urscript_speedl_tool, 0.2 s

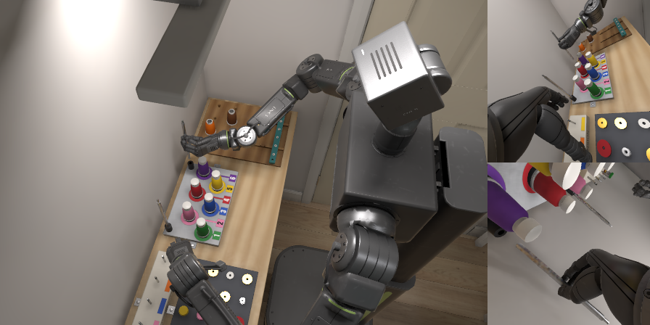R -187 1017 766, -84 9 54, -53 5 -84, 6, tips 13 28 105, 18 47 106, 3 47 105, -11 47 102, -23 43 92. L -144 1005 354, 0 100 0, 39 0 -92, 81, tips 13 10 103, 18 -89 104, 3 -89 105, -11 -90 102, -24 -88 86. Base. Camera 1201, 0 83 56, 100 0 0

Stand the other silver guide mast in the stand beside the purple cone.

speedl(in_tool([0.056, 0.004, 0.007, 0.00, 0.00, 0.00]), a=5) # right
rq_move(255) # right
set_thumb([0.000, 0.000, 0.000]) # right
set_index([0.000, 0.000, 0.000]) # right
set_middle([0.000, 0.000, 0.000]) # right
set_ring([0.000, 0.000, 0.000]) # right
set_little([0.000, 0.000, 0.000]) # right
speedl(in_tool([0.000, 0.000, 0.000, 0.00, 0.00, 0.00]), a=5) # left
rq_move(0) # left
set_thumb([0.000, 0.000, 0.000]) # left
set_index([0.000, 0.000, 0.000]) # left
set_middle([0.000, 0.000, 0.000]) # left
set_ring([0.000, 0.000, 0.000]) # left
set_little([0.000, 0.000, 0.000]) # left
set_base([0.000, 0.000, 0.00])
